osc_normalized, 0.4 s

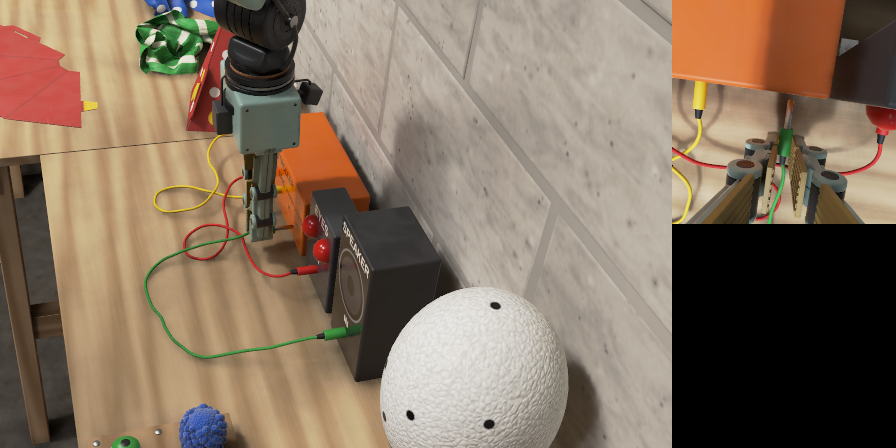R 761 480 57, 4 0 -100, 0 -100 0, 12. Camera 464 -554 912, 29 73 -62, 95 -31 9

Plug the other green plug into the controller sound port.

[0.026, -0.001, 0.004, 0.000, 0.000, 0.000, 1.00]
